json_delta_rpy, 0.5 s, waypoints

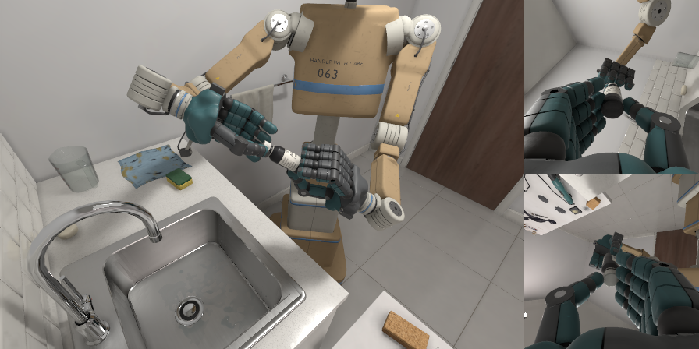R 545 -246 352, -2 89 -46, -98 -11 -17, 21, tips 0 -28 180, 43 18 184, 14 18 184, -14 19 184, -43 18 184. L 547 -132 295, -3 -88 48, -21 -47 -86, 30, tips 0 33 180, 43 -23 183, 14 -23 183, -14 -23 183, -43 -23 183. Camera 1062 -184 673, -78 -8 -62, -11 99 2

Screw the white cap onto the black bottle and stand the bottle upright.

{"right": {"position": {"x": -0.1, "y": 0.4, "z": -0.1}, "rotation": {"roll": -0.1, "pitch": 0.0, "yaw": 0.0}, "grip": 0.04, "thumb": {"thumb_x": 0.0, "thumb_y": 8.5, "thumb_z": -1.8}, "index": {"index_x": 0.0, "index_y": -3.1, "index_z": -0.8}, "middle": {"middle_x": 0.0, "middle_y": -5.0, "middle_z": -2.0}, "ring": {"ring_x": 0.0, "ring_y": -5.0, "ring_z": -2.0}, "little": {"little_x": 0.0, "little_y": -3.1, "little_z": -0.8}}, "left": {"position": {"x": -0.1, "y": -0.5, "z": 0.5}, "rotation": {"roll": -0.2, "pitch": 0.0, "yaw": 0.0}, "grip": 0.10, "thumb": {"thumb_x": 0.0, "thumb_y": -16.5, "thumb_z": -4.3}, "index": {"index_x": 0.0, "index_y": 7.9, "index_z": -2.7}, "middle": {"middle_x": 0.0, "middle_y": 9.4, "middle_z": -3.0}, "ring": {"ring_x": 0.0, "ring_y": 9.4, "ring_z": -3.0}, "little": {"little_x": 0.0, "little_y": 7.8, "little_z": -2.7}}}
